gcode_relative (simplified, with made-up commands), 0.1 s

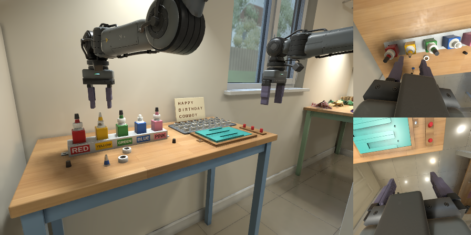R 219 -250 180, 0 0 -100, 0 -100 0, 94. L 511 356 167, 0 0 -100, -38 -92 0, 45. Base. Camera -165 485 269, 81 -55 -22, -56 -83 2

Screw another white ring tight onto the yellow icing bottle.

T2 G91 G1 X-8.0 Y-6.4 Z-2.5 A0.0 B-0.2 C10.8 S45.0
